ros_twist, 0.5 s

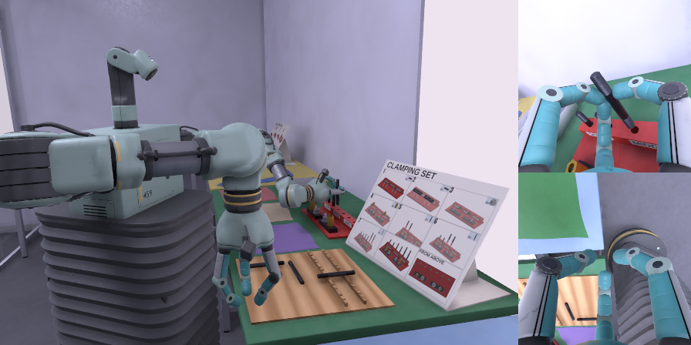R 481 -301 160, 1 0 -100, -100 8 -1, 25, tips 0 -21 147, 18 11 147, -18 10 147. L 497 587 127, 56 83 -4, 83 -56 0, 6, tips 0 18 132, 5 -5 131, -7 -5 131. Base. Camera 707 -835 486, -34 92 -20, 94 34 -3

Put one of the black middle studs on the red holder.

right_twist: {linear: {x: 0.000, y: 0.000, z: 0.000}, angular: {x: 0.00, y: 0.00, z: 0.00}}
right_gripper: {position: 0.026}
right_thumb: {thumb_x: 0.000, thumb_y: 0.000, thumb_z: 0.000}
right_index: {index_x: 0.000, index_y: 0.000, index_z: 0.000}
right_middle: {middle_x: 0.000, middle_y: 0.000, middle_z: 0.000}
left_twist: {linear: {x: 0.002, y: 0.004, z: -0.024}, angular: {x: -0.01, y: -0.01, z: 0.00}}
left_gripper: {position: 0.000}
left_thumb: {thumb_x: 0.000, thumb_y: 0.000, thumb_z: 0.000}
left_index: {index_x: 0.000, index_y: 0.000, index_z: 0.000}
left_middle: {middle_x: 0.000, middle_y: 0.000, middle_z: 0.000}
cmd_vel: {linear: {x: 0.000, y: 0.000}, angular: {z: 0.000}}
